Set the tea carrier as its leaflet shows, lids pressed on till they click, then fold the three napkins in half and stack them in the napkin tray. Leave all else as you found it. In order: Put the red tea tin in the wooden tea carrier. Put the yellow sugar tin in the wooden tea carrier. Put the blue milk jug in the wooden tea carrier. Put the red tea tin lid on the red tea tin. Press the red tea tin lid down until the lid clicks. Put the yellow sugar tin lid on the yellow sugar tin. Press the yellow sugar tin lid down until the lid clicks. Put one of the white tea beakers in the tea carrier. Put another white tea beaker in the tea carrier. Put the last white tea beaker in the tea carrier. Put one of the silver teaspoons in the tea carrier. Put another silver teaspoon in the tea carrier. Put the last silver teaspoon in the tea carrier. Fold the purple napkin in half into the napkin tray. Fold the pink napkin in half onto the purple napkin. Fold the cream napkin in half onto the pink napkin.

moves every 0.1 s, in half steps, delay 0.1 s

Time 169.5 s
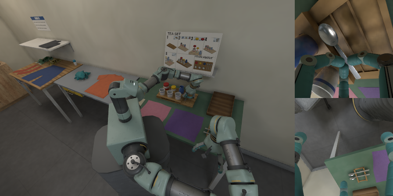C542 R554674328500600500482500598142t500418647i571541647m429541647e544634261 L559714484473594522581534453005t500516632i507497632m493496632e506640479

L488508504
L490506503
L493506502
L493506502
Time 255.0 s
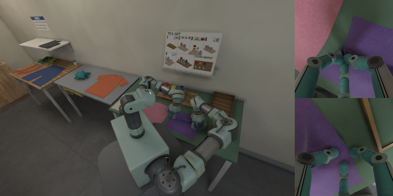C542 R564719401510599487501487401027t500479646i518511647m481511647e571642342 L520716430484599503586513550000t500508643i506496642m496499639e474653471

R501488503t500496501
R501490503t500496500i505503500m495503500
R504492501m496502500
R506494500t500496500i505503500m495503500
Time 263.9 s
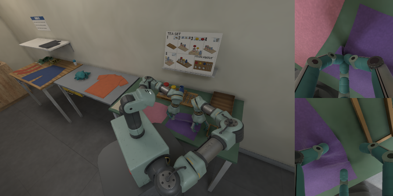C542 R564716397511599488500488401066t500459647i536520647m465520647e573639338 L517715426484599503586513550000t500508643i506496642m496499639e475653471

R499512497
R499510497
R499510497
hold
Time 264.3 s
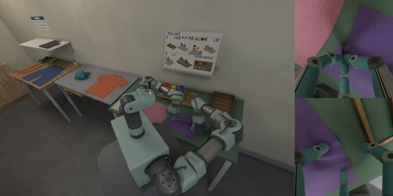C542 R564718397511599488500488401066t500459647i536520647m465520647e573640338 L517715426484599503586513550000t500508643i506496642m496499639e475653471

hold
R498502495
R497502490
R496502488
R493502484
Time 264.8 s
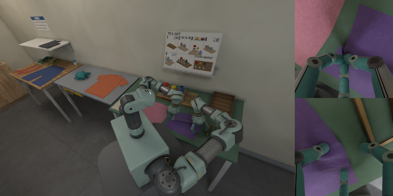C542 R564718397511599488500488401066t500459646i536520647m465520647e573641338 L517715426484599503586513550000t500508643i506496642m496499639e475653471

R491502484
R491502484
R491502484
R493502484t500503500
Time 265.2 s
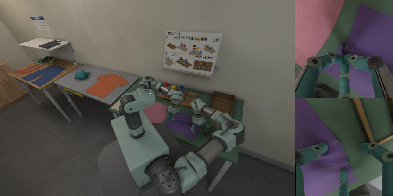C542 R564718395511599489500489401067t500457647i536520647m465520647e574640336 L517715426484599503586513550000t500508643i506496642m496499639e475653471

R491502484
R491502484t500504500
R491502484
R493502484t500504500
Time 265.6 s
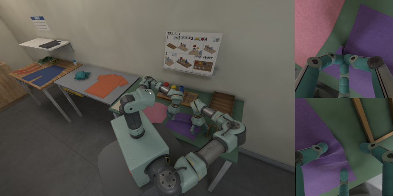C542 R563718394511599489500489401067t500457647i536520647m465520647e575640335 L517715426484599503586513550000t500508643i506496642m496499639e475653471

R493502484t500504500
R494502483
R492502482
R492502482
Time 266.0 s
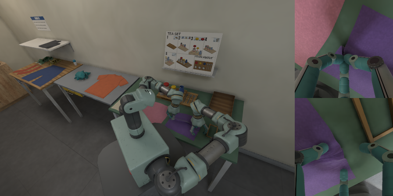C542 R562718392511599489500489401066t500459647i536520647m465520647e576640334 L517715426484599503586513550000t500508643i506496642m496499639e475653471

R493502484
R493502484
R495502485
hold
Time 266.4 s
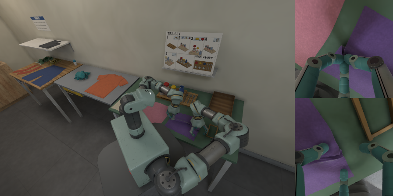C542 R561718390511599489500489401066t500459647i536520647m465520647e576640333 L517715426484599503586513550000t500508643i506496642m496499639e475653471

Rt500503499
hold
R498502495
hold
hold
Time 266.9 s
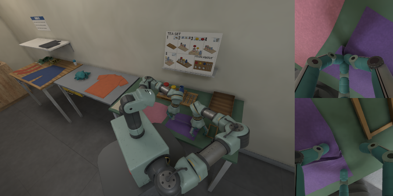C542 R561718390511599489500488401065t500460646i536520647m465520647e576640332 L517715426484599503586513550000t500508643i506496642m496499639e475653471

R497500492501500498500t500501500
R497498492503500497500
R497498492505500498500
R498496495505500498500i499500500m501500500
R498496499t500505499i492495498m508495498
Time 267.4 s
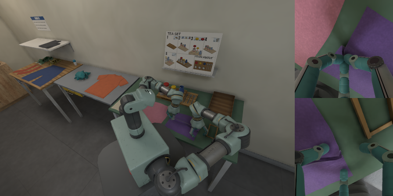C542 R561719389512599490500490400065t500461646i536520647m465520647e577640332 L517715426484599503586513550000t500508643i506496642m496499639e475653471

R499496502t500512497i483490495m517490495
R499498504t500501501i498499500m502499500
R499498504t500509498i490494497m510494497
R499498504t500498502i504503503m495503503
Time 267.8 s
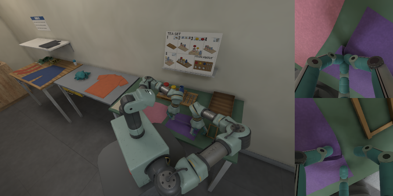C542 R561718389513599492500492400043t500468645i525514644m476514644e577640331 L517715426484599503586513550000t500508643i506496642m496499639e475653471

R499498504t500501501i501501502m498501502
R499498504t500501500i498499500m502499500
R498500506t500502501i499499501m501499501
R500498506t500505499i493495498m508496498
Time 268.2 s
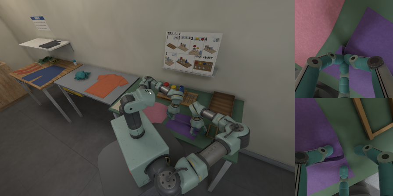C542 R560718390513599492500491400045t500469646i526515646m474515646e577640332 L517715426484599503586513550000t500508643i506496642m496499639e475653471

R500498506t500514496i483490493m517490493
R500498504t500501500i499499500m501499500
R499498504t500507498i492496497m508495497
R499498504t500497503i506504504m493504504
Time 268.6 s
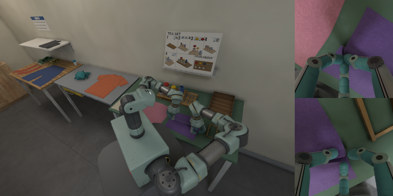C542 R561719392513599491500491400020t500479644i515508643m486508643e576640333 L517715426484599503586513550000t500508643i506496642m496499639e475653471

R499498504t500503499i496498499m504498499
R499498504t500498502i504502503m496502503
R499498504t500505499i494496498m506496498
R499498504t500515494i483490490m518490490
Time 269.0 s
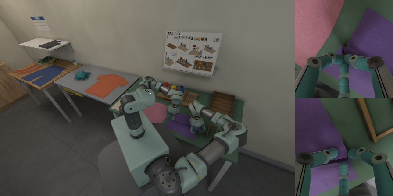C542 R561719393513599492500491400023t500479645i516509644m484509645e575641334 L517715426484599503586513550000t500508643i506496642m496499639e475653471

R499498504t500527485i469482476m531482476
R500498504t500525484i471484476m529484476
R500498504t500517490i475488481m525488480
R500498504
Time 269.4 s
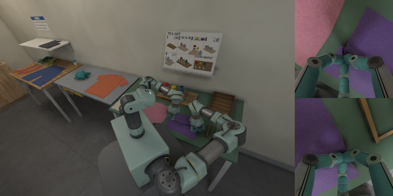C542 R560719394513599492500491400000t500493640i507501639m493501639e575641335 L517715426484599503586513550000t500508643i506496642m496499639e475653471

R499498504t500517489i475488479m526488479
R498498506t500519488i473488478m527488478
R498498506m528487477
R499500504t500520487i473487477
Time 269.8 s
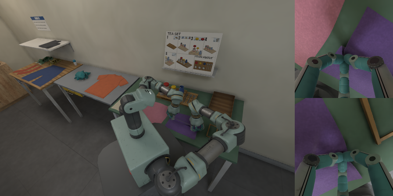C542 R561719395513599492500491400000t500493641i506501640m493500641e574641336 L517715426484599503586513550000t500508643i506496642m496499639e475653471

R499500504t500520486i472487476
R499498504m529486475
R499498502t500521485
R500498500i472486476
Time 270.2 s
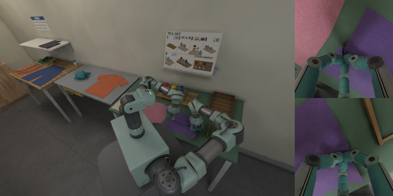C542 R560719397513599491500491400000t500493642i505501641m494501642e574641337 L517715426484599503586513550000t500508643i506496642m496499639e475653471

hold
Ri472486475
Rm528486474
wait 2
R499496497 L499496497
R499492497 L499494497
R499488497 L499492497
R499484497 L499490497
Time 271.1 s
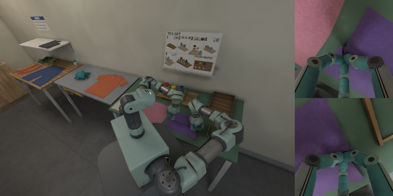C542 R560719397513599492500491400000t500493642i505501642m495501642e574641337 L517715426484599503586513550000t500508643i506496642m496499639e475653471

R499482497 L499490497
R499478497 L499488497
R501476498t500495504i504504505m496504505 L499488497
R500474500t500496504i503503505m498503505 L499488497
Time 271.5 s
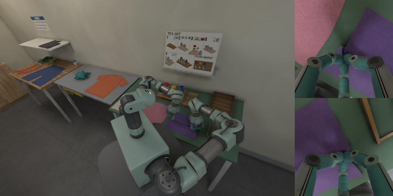C542 R560716397513599491500491400000t500493642i505501641m495501642e574639337 L517714426484599503586513550000t500508643i506496642m496499639e475653471

R501474498t500498504i502502504e499496502 L499488497
R499474497t500502501i498500501m503499501 L499486497
Rt500504500i496498500m504498500
R499488497t500505500i496498500
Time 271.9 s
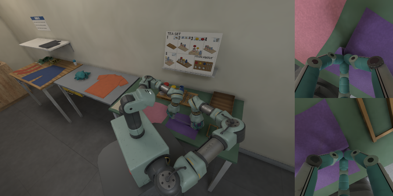C542 R561712397513599492500491400002t500490647i508504646m493504647e574637337 L517712426484599503586513550000t500508643i506496642m496499639e475652471

Rt500505500 Lt500477484
Rt500504498i494497497m507496497
Rt500505497i493496496m508495496 Lm524513479
L499494497
Rm507496496 L499488497
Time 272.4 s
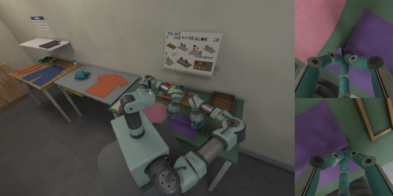C542 R561711397513599492500491400000t500492647i507503647m494503648e574637337 L517712426484599503586513550000t500508643i506496642m496499640e475651471

Rt500504498i494497497m506497497 L500484496
Rt500501499i498499498m502499498 L500482496
Rt500496499i504503499m496503498 L500482496
R501498496t500494499i505504499m494503499 L498480495
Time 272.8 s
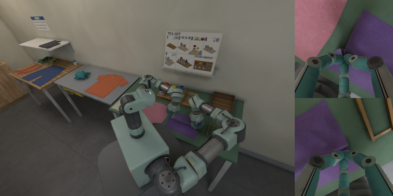C542 R561711397513599492500491400000t500492647i507503647m494503648e574637337 L517710426484599503586513550000t500508643i506496642m496499640e475650471

Ri505503500m494503500 L498480495
Rt500495500i505503500m494503500 L499480497
Rt500494500i506503500m494504500 L499480497
Rm496503500 L499480497
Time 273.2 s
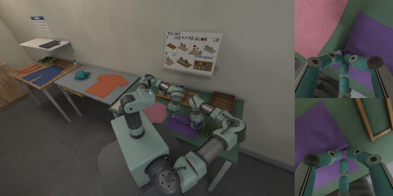C542 R561711397513599492500491400012t500486646i512507647m488507647e574637337 L517707426484599503586513550000t500508643i506496642m496499640e475649471

R501498498t500495500i505503500m495503500 L500482496
R501498498501500498500 L500482496
Rt500495500i505503500m496503500 L500480496
Rm497502500 L500480496
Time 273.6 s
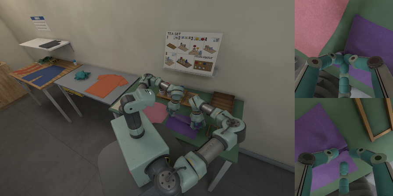C542 R561711397513599492500491400025t500479646i518510646m482510646e574637337 L517704426484599503586513550000t500508643i506496642m496499640e475647471

R499498497t500495500i505503500m495503500 L500480496
L500482496
Rt500495500i504502500m495502500 L499480497
R501498498 L499480497
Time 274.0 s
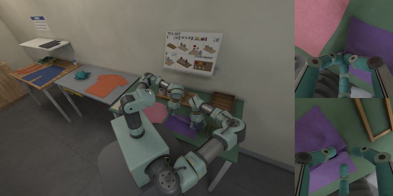C542 R561711397513599492500492400036t500474646i523513646m478513646e574637337 L517701425484599503586513550000t500508643i506496642m496499640e476645471

Rt500496500i503502500m497502500 L499480497
L500482496
Rt500498500i503502500m498502500 L500482496
L500482496
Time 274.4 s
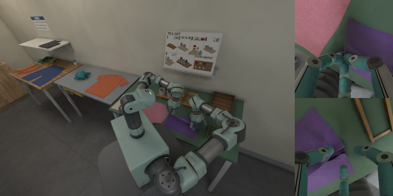C542 R561711397513599492500492400044t500469646i526515646m474515646e574637337 L517699425484599503586513550000t500508643i506496642m496499640e476643471

L499484497
hold
L499494497
hold
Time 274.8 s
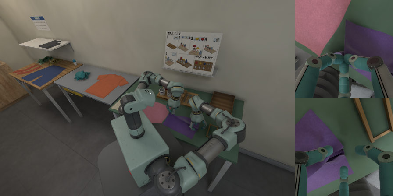C542 R561711397513599492500492400048t500468646i528516646m473516646e574637337 L518696425484599503586513550000t500508643i506496642m496499640e476642471

hold
hold
R500498496
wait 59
R502498507503500499500t500501500i499499500m501499500
R505496515505500498500t500504499i495497498m505497498
R509496525509500495500t500514496i482490493m518489493
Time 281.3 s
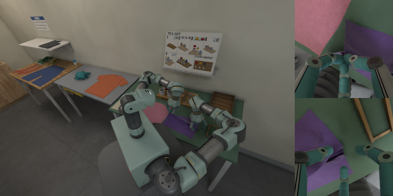C542 R562712397514599492500492400048t500469646i528516646m473516646e574637337 L518696425484599503586513550000t500508643i506496642m496499640e476642471

R511496532510500495500t500504501i497498501m503498501
R513496539511500494500t500499501i502501502m497501502
R514496542511500494500t500504499i496497499m504497499
R514496540511500494500t500501501i500500501m500500501
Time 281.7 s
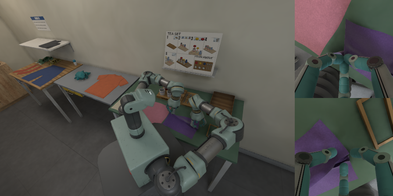C542 R564711403516599497500497400032t500475646i521512645m480512646e573637339 L518696425484599503586513550000t500508643i506496642m496499640e476642471

R514496536511500494500t500507498i491495497m509495497
R512498529509500495500t500499502i502501502m498502502
R510502523506500496500t500506498i493496497m508496497
R511508521t500497501i504502502m496503502
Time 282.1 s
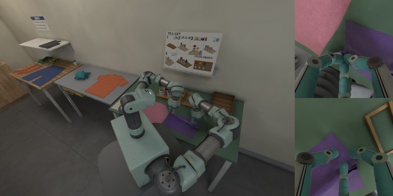C542 R566711410520598503500503400022t500480645i516509644m484509644e571638341 L517696425484599503586513550000t500508643i506496642m496499640e476642471

R512512520t500497501m496502502
R512516520
R511516517
R506518511
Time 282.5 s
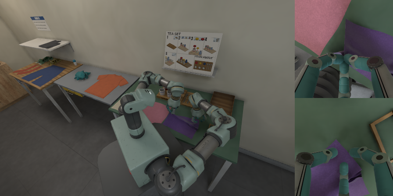C542 R568713414520598504500504400028t500477646i519511646m481511646e569640344 L517696425484599503586513550000t500508643i506496642m496499640e476642471

R502518505
R500518500
R501514498
R500512496
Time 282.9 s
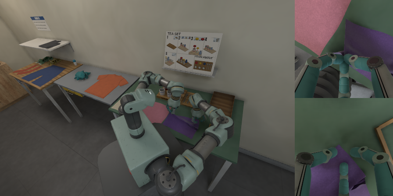C542 R569717416521598504500504400029t500477647i520511646m481511647e568643346 L517696425484599503586513550000t500508643i506496642m496499640e476642471

R501508498
R502504501
R506504507
R509502510
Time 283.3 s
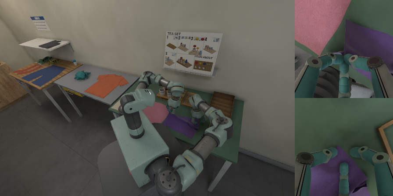C542 R569719416520598504500504400029t500477647i520511646m481512646e568644346 L517696425484599503586513550000t500508643i506496642m496499640e476642471

R513504511m499499500
R515504512
R514504514m499497500
R512504513m499496501
